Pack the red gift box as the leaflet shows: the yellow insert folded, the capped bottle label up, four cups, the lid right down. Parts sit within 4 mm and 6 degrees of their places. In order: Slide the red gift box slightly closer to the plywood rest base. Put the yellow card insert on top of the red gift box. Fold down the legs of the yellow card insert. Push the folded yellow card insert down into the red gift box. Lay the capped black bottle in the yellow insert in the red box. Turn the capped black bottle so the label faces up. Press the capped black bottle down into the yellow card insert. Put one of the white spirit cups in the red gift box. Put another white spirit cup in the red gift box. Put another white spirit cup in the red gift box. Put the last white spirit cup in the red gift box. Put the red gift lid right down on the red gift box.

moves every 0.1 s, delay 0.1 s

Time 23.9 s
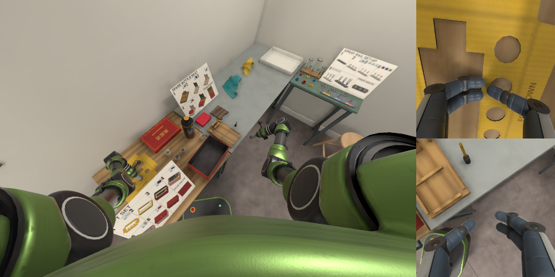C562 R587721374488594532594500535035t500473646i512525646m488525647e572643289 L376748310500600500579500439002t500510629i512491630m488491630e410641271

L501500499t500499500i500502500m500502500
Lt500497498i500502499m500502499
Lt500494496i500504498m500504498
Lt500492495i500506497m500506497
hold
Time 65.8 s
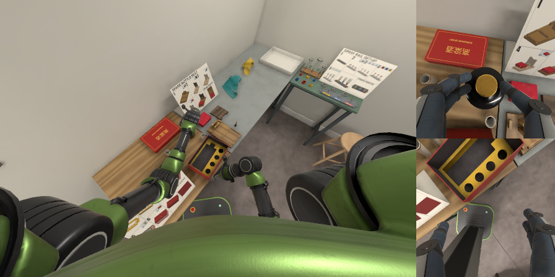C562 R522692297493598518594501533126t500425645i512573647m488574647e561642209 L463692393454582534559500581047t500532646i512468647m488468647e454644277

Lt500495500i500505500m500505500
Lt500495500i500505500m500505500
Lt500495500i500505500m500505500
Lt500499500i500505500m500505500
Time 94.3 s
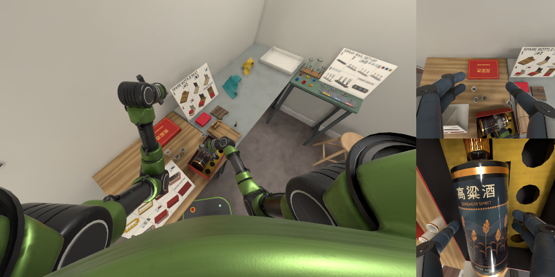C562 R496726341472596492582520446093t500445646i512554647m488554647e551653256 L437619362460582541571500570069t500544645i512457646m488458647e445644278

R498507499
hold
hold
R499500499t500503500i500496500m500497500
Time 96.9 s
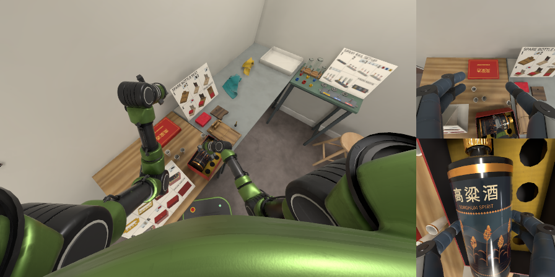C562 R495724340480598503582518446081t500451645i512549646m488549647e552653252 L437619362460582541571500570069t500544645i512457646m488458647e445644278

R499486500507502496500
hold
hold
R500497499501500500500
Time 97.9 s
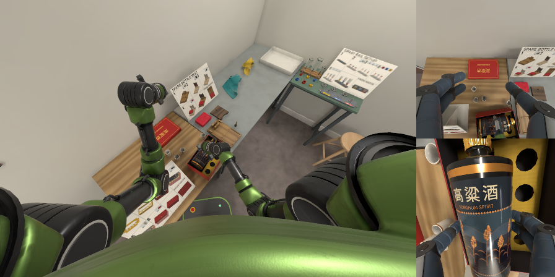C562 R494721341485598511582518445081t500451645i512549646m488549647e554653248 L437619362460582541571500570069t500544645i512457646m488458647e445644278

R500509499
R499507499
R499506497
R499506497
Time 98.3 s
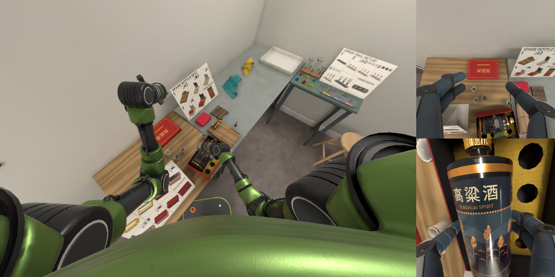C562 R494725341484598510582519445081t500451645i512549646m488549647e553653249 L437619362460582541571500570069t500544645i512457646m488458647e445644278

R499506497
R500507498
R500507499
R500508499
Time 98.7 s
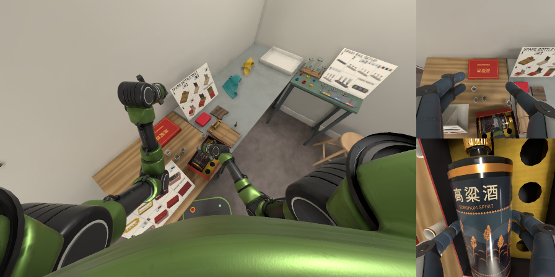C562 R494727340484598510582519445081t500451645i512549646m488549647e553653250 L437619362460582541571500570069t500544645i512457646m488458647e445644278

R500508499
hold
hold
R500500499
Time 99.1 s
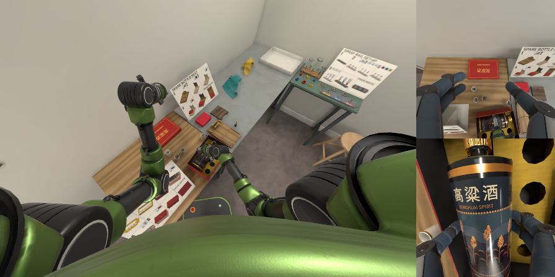C562 R494730340484598510582519445081t500451645i512549646m488549647e552653251 L437619362460582541571500570069t500544645i512457646m488458647e445644278

hold
hold
hold
hold
R500498499
hold
hold
hold
R500498499500500500500
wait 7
R500499499t500521498i500482499m500483499
Rt500508500i500493500m500494500
Rt500499500i500501500m500501500
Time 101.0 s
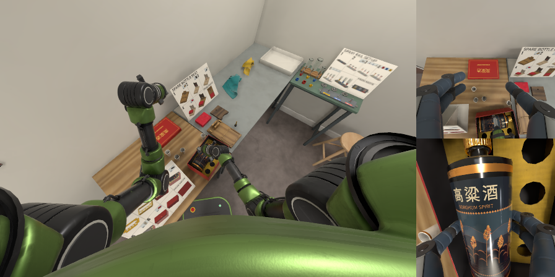C562 R494730340485598509582518445081t500451645i512549646m488549647e552653251 L437619362460582541571500570069t500544645i512457646m488458647e445644278

Rt500498500i500502500m500502500
Rt500497500i500503500m500503500
Rt500495500i500504500m500504500
Rt500495500
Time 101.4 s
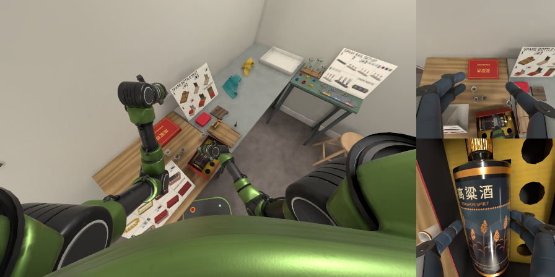C562 R494730340485598509582518445083t500451645i512551646m488551647e552653251 L437619362460582541571500570069t500544645i512457646m488458647e445644278

Rt500494500m500501500
Rm500501500
Rt500494499i500502500
Rt500494499m500502500
R500498500t500494499i500503500
R500495499501500501500t500493499
R501489499
R502482498t500494499i500501500
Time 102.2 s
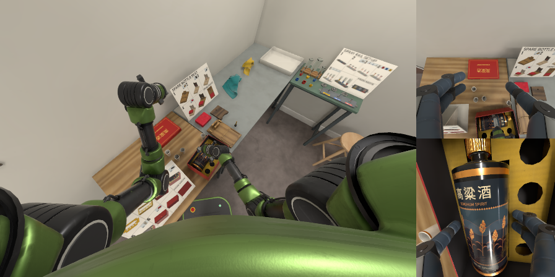C562 R494729340484598510582518445091t500446645i512554646m488554647e552653250 L437619362460582541571500570069t500544645i512457646m488458647e445644278

R503473497i500499500m500499500
R505465495
R506461495t500497499
R506462495t500501500
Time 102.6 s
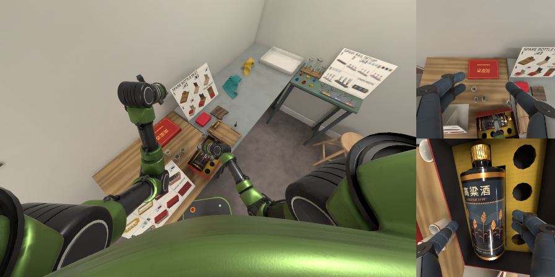C562 R495720340484598510581519445095t500442645i512554646m488553647e554653247 L437619362460582541571500570069t500544645i512457646m488458647e445644278

R505473496t500504501i500499500
hold
Rt500503501
hold
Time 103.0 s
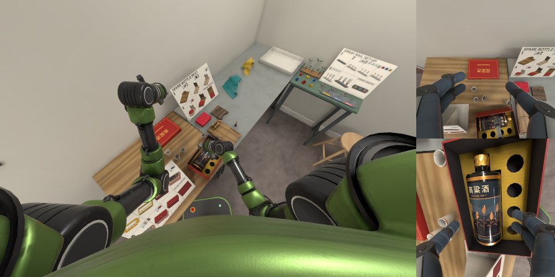C562 R497712339484598510581519445092t500444645i512554646m488553647e555652245 L437619362460582541571500570069t500544645i512457646m488458647e445644278

hold
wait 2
R498506500499499499500t500505500i500494500m500495500
R497513501499499498500
R495520502498499496500m500495500
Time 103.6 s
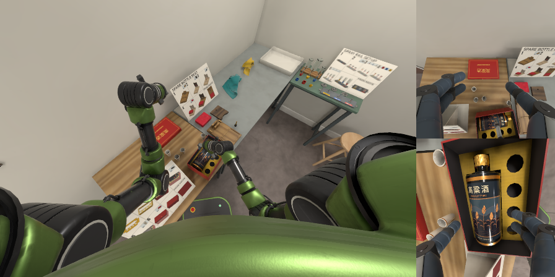C562 R497712339484598510582519445089t500446646i512553646m488552647e555652245 L437619362460582541571500570069t500544645i512457646m488458647e445644278

R495524502498500495500t500503500
R495524501498500496500t500507500i500494500m500494500
R496522501499500497500t500501500i500499500m500499500
R497518500
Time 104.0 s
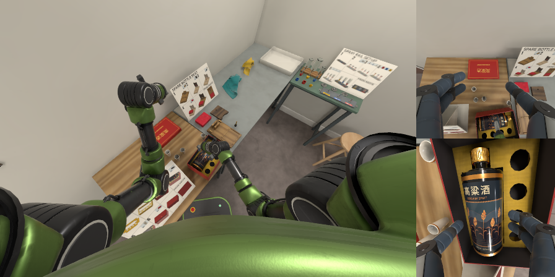C562 R495721340489599507583513446076t500453646i512546646m488546647e553653249 L437619362460582541571500570069t500544645i512457646m488458647e445644278

R498516500m500502500
R498514500
R499513500
R499509500
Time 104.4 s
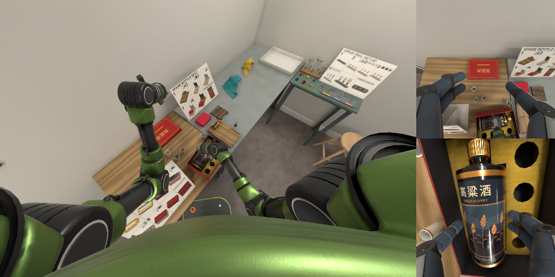C562 R494726340490599507583512446078t500452646i512547646m488547647e552653251 L437619362460582541571500570069t500544645i512457646m488458647e445644278

hold
hold
Rt500504500i500495500m500496500
Rt500505500i500494500m500495500
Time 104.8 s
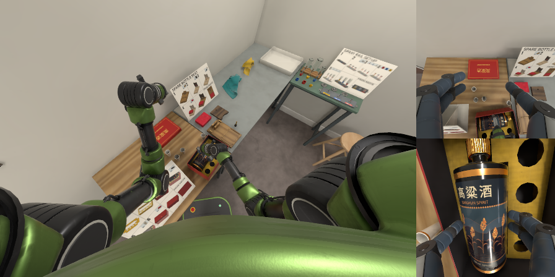C562 R494728340490599507583512446078t500452646i512547646m488547647e552653252 L437619362460582541571500570069t500544645i512457646m488458647e445644278

Rm500495500
Rt500505500i500495500m500495500
Rt500501500i500499500m500499500
Rt500509499i500493500m500493500
hold
Rm500494500
Rt500505500i500494500m500495500
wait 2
R501500499501500502500
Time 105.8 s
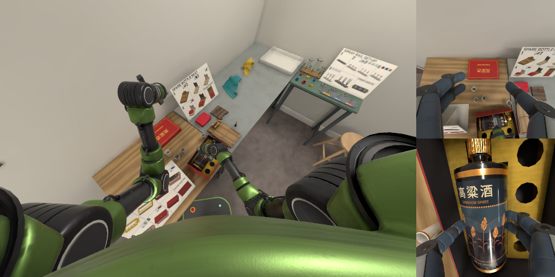C562 R494728340490599507583512446070t500456645i512543647m488543647e552653252 L437619362460582541571500570069t500544645i512457646m488458647e445644278

R501500498503500505500
R502500498504500507500
R503501497504500507500
R503501498505500507500
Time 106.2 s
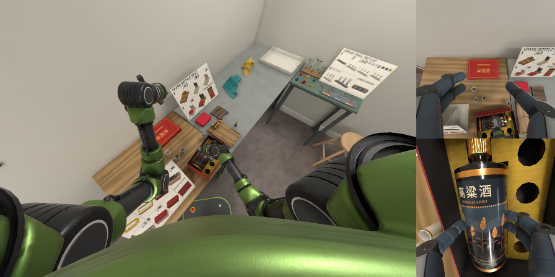C562 R494728340485598509582518446069t500457645i512542646m488542647e553653250 L437619362460582541571500570069t500544645i512457646m488458647e445644278

R503502497505500507500
R502502498505500508500
R502502498505500507500
hold
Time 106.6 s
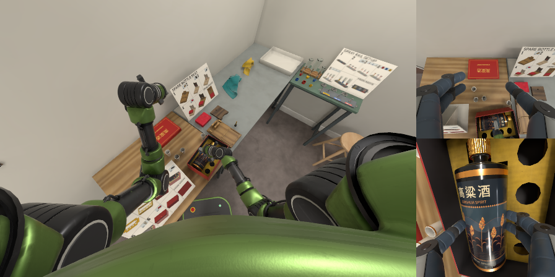C562 R495728340478596514581526447067t500457645i512542646m488542646e554653247 L437619362460582541571500570069t500544645i512457646m488458647e444644278

R500502499502500503500i500496500
Rm500497500
hold
hold
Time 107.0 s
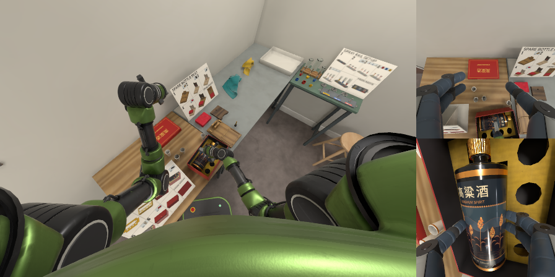C562 R495728340475595516580530448066t500458645i512541646m488541646e555652246 L437619362460582541571500570069t500544645i512457646m488458647e444644278

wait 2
R500503499502500503500
R501503499503500505500
R501504498504500507500
R501504498505500508500
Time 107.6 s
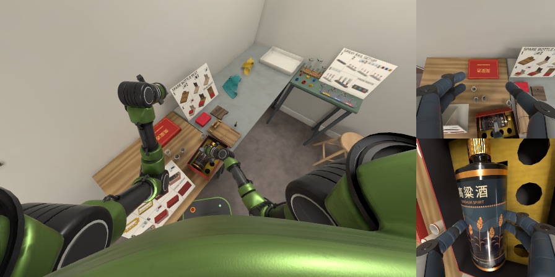C562 R496728339473595517579532448066t500458645i512540646m488541646e555652245 L437619362460582541571500570069t500544645i512457646m488458647e445644278

R501504498505500508500
R501504498505500508500
hold
hold
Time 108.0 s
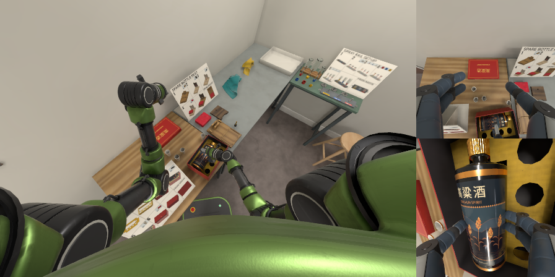C562 R496728339465591522576541450066t500458645i512540646m488541646e555652243 L437619363460582541571500570069t500544645i512457646m488458647e444644279

R499503500
hold
hold
R498503500501500501500
hold
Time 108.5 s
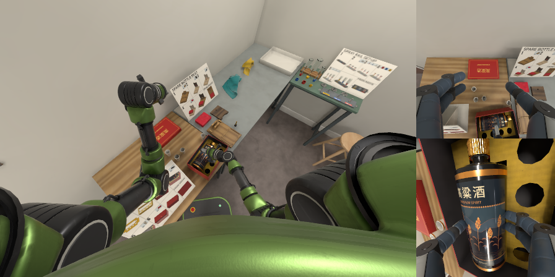C562 R497728339464590523576543450066t500458645i512540646m488541646e555652242 L437619363460582541571500570069t500544645i512457646m488458647e444644279

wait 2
R499503499502500504500
R500504499504500506500
hold
Rt500503500i500498501m500498501
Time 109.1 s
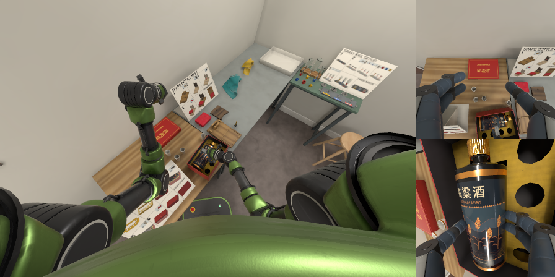C562 R497728339461589525574546451065t500458645i512540646m488540646e555652241 L437619363460582541571500570069t500544645i512457646m488458647e444644279

Rt500501500i500500501m500500501
Rt500499500i500502500m500502500
Rt500498500i500503500m500503500
Rt500496500i500505500m500505500
Rt500495500i500507501m500507501
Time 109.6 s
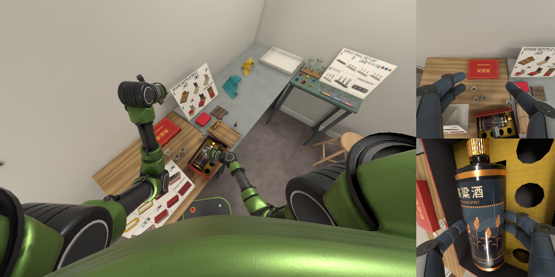C562 R497728339461588526574547452066t500457645i512540645m488540645e555652241 L437619363460582541571500570069t500544645i512457646m488458647e444644279

Ri500509502m500508502
Ri500509502m500509502
Ri500510502m500510502
Ri500511502m500510502
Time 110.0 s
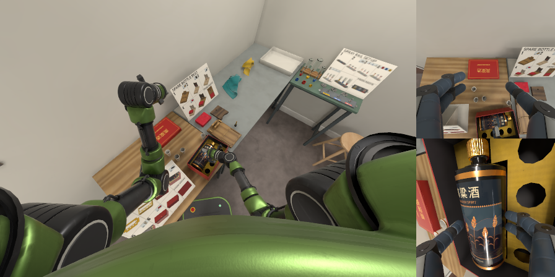C562 R497728339461588526574547452073t500452645i512542646m488542645e556652241 L437619363460582541571500570069t500544645i512457646m488458647e445644279

Ri500512501m500511501
Ri500512501m500512501
Ri500513501m500512501
Rm500513501
Ri500514500m500513500
Ri500514500m500514500
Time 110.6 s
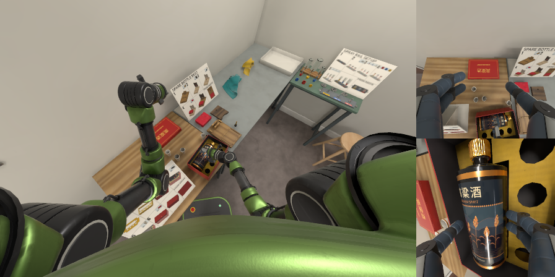C562 R497727340460588526573547451075t500452645i512544647m488544647e556652241 L437619363460582541571500570069t500544645i512457646m488458647e445644279

Ri500515499m500514500
Rm500515500
Ri500516499
Ri500516499m500516499
Ri500517499
Rm500516499
Rm500516499
R503506496i500517498m500516499
R504503496i500518498m500517499
R504497495499499499500
R504490495497499496500
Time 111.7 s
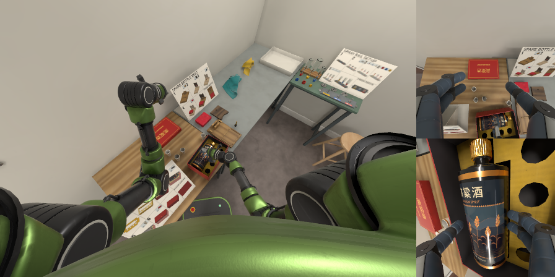C562 R497727340460588526573548452077t500452645i512547647m488546647e556652241 L438619363460582541571500570069t500544645i512457646m488458647e445644279

R502482495495499492500
R499474498492499488500i500502500m500505499
R498469500491500485500i500489501m500491500
R498470501490501484500i500486501m500487500
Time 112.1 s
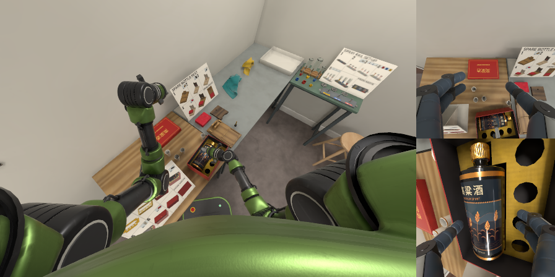C562 R497724338465591522576542451092t500452645i512562645m488561646e556652239 L437619362460582541571500570069t500544645i512457646m488458647e445644278

R499477501492501487500i500488501m500488501
R500486500
hold
hold
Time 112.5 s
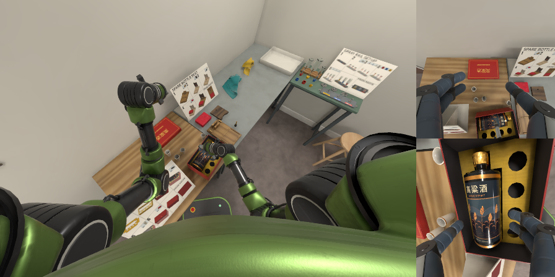C562 R497715338480597513582524447080t500452645i512549646m488549646e556652243 L437619362460582541571500570069t500544645i512457646m488458647e445644278

Rm500499500
hold
hold
hold
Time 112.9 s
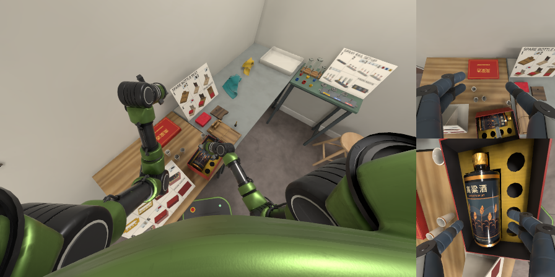C562 R497714338482598512582522447078t500452645i512548647m488547647e556652243 L437619362460582541571500570069t500544645i512457646m488458647e445644278

R504502509499500498500t500509500i500492500m500492500
R509504518498500497500t500512500i500488500m500488500
R514506529497500495500t500512500i500488500m500488500
R516507535497501495500t500512500i500488500m500488500
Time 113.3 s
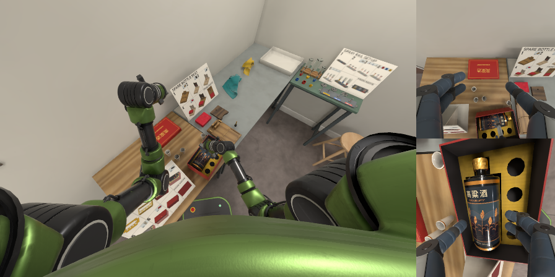C562 R499715342484598510582519447063t500460645i512540647m488540647e555652246 L437619362460582541571500570069t500544645i512457646m488458647e445644278

R517508538497501494500t500511500i500488500m500488500
R518508539497500494500t500506499i500496499m500495499
R518508539496500493500t500502500i500498500m500497500
R518509538496500494500t500503499i500497499m500497499
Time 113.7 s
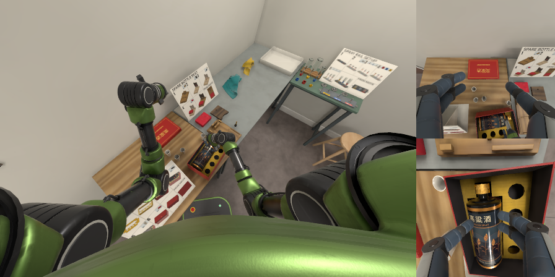C562 R505718354490599506583512446041t500471645i512529646m488529646e550653257 L437619362460582541571500570069t500544645i512457646m488458647e445644278

R515513531497500495500t500511497i500491498m500491498
R510518523498500496500t500501500i500499500m500499500
R506523513t500507498i500495499m500494499
R502524506t500496502i500501501m500502501
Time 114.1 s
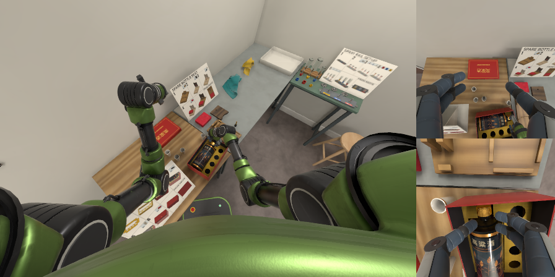C562 R509723364495600502584505445032t500476644i512525645m488524646e548651269 L437619362460582541571500570069t500544645i512457646m488458647e445644278

R500521501
R500516499
R499512499i500501501
R499510500
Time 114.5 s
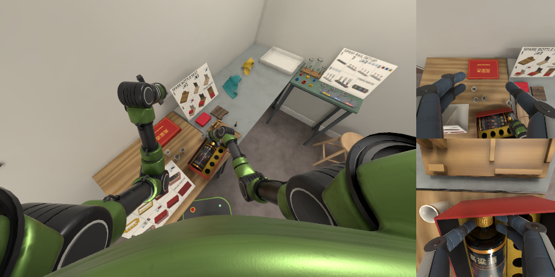C562 R510730365496600502584504445035t500474645i512526646m488525646e547650273 L437619362460582541571500570069t500544645i512457646m488458647e445644278

R499507499
hold
hold
Rt500504500i500496500m500496500
Rt500505500i500495500
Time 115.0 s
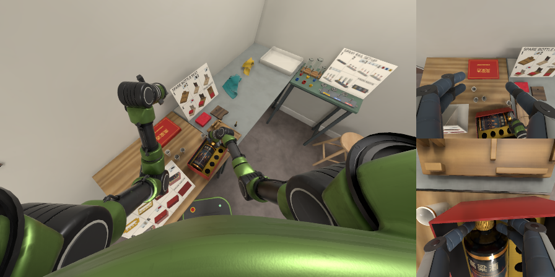C562 R509732365496600503584505445035t500473645i512526647m488525646e546650274 L437619362460582541571500570069t500544645i512457646m488458647e445644278

Rt500505500m500496500
Rt500499500i500495500m500496500
R501501499i500495500m500496500
Ri500495500m500501500
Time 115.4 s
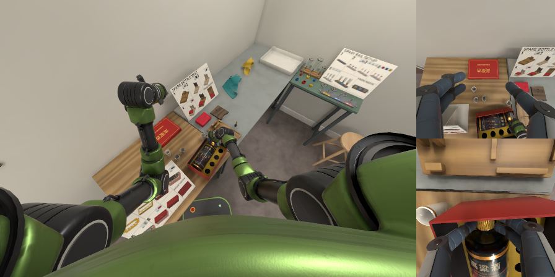C562 R509732365496600503584505445029t500476646i512522647m488522646e546650274 L437619362460582541571500570069t500544645i512457646m488458647e445644278

Ri500495500
Ri500495500
Rt500506498i500497499m500496499
Rt500507498i500497499m500494499
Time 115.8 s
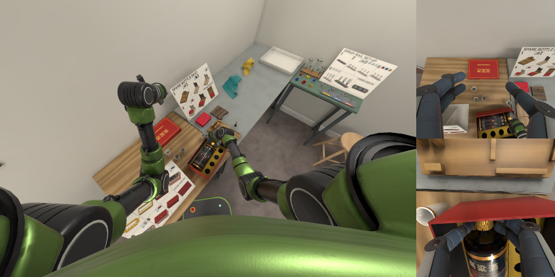C562 R510732365496600503584505445030t500474646i512519647m488522646e546650274 L437619362460582541571500570069t500544645i512457646m488458647e445644278

hold
Ri500496499
hold
hold
R501500498502500503500
